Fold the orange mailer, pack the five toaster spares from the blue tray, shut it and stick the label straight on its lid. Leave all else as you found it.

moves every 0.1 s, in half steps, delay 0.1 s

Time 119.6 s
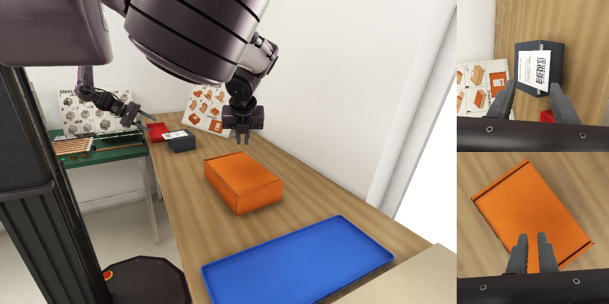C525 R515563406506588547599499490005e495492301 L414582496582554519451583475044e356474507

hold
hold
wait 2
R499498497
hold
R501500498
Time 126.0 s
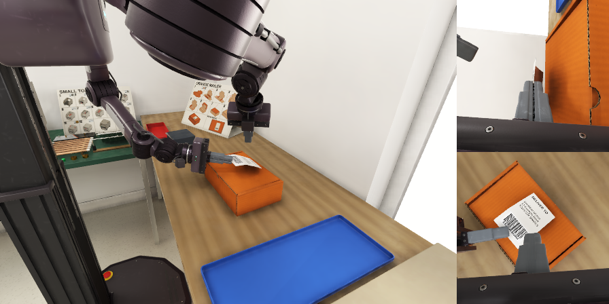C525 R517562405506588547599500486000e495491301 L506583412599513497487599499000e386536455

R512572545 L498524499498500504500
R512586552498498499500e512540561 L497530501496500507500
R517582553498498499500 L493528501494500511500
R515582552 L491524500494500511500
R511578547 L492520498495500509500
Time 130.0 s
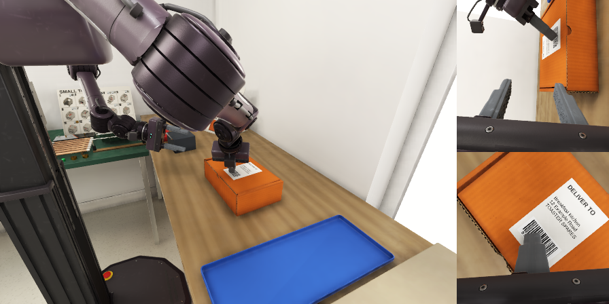C525 R506592413505588547599500489000e492505309 L466573429597522495478597494055e357517480

R529430452504492500540
R535440440504492500540
R539448433504492500540
R540450431503492499540
R539450433502490501540
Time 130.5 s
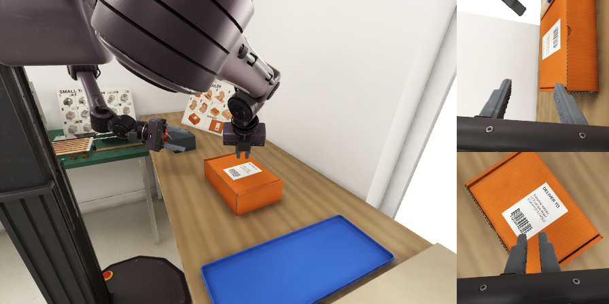C525 R515573400502586551600500496022e491492296 L466573428597522495478597494055e357517480

R540450435504490502539
R538454439504492500500
R521472461
hold
hold
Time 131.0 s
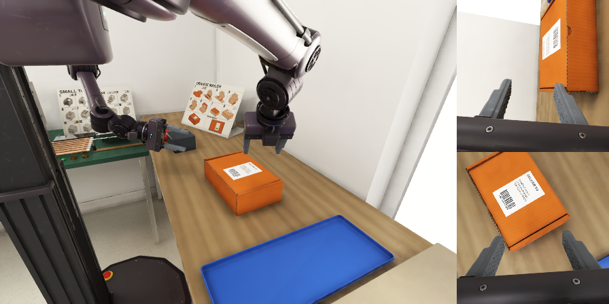C525 R525561383498585553600500504075e487482286 L466573428597522495478597494055e357517480

hold
hold
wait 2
R496500503
hold
hold
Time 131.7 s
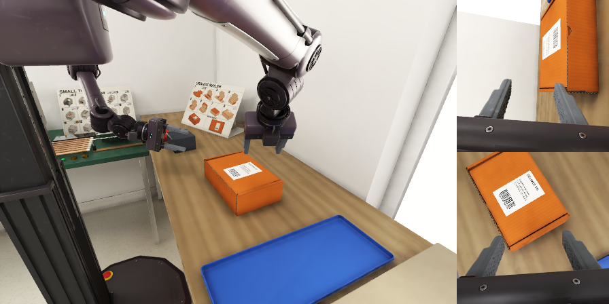C525 R525561384498585553600500504075e488482286 L466573428597522495478597494055e357517480

hold
hold
hold
hold
hold
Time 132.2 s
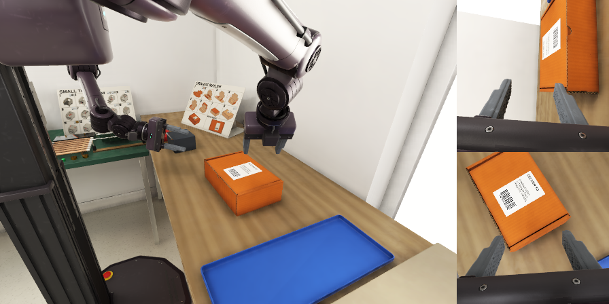C525 R525562384498585553600500504075e488482286 L466573428597522495478597494055e357517480

hold
hold
hold
hold
hold
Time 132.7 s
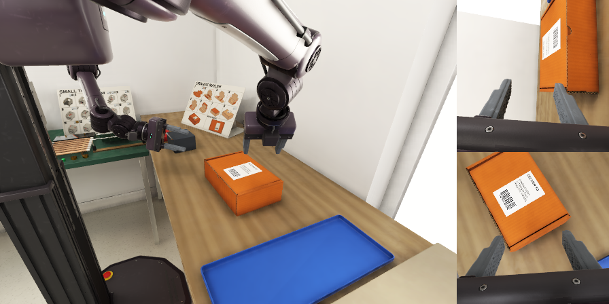C525 R525562384498585553600500504075e488482286 L466573428597522495478597494055e357517480

done
